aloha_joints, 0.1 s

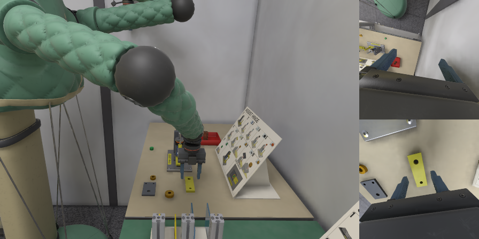R joints 79 35 -119 103 -110 59 -15, 667 -129 48, 0 0 -100, 100 2 0, 58. L joints 99 -7 63 137 64 102 46, 301 576 641, 0 0 -100, 0 100 0, 110. Torso joints 864. Base. Camera 586 -992 602, 3 94 -33, 100 -2 3
[1.720, -0.127, 1.105, 2.388, 1.113, 1.785, 0.796, 1.00, 1.381, 0.614, -2.072, 1.801, -1.914, 1.028, -0.261, 0.53, 0.864, 0.000, 0.000, 0.000]

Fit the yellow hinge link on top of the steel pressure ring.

[1.720, -0.127, 1.105, 2.388, 1.113, 1.785, 0.797, 1.00, 1.349, 0.601, -2.076, 1.769, -1.934, 1.008, -0.263, 0.53, 0.864, 0.000, 0.000, 0.000]
